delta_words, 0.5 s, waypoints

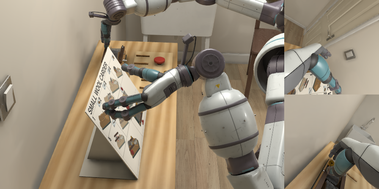R -171 811 1682, -10 100 1, -12 -2 99, 37, tips 21 29 153, 34 87 155, 9 87 154. L -64 570 899, -92 15 37, 30 -36 89, 119, tips 21 13 152, 30 -130 154, 6 -130 154. Base. Camera 923, 0 55 83, 100 0 0

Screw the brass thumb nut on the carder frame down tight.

R left 17 up 2 away 28 tipleft 2 close 10t501501500i500500500m500500500 L right 0 tipaway 0 B500500500
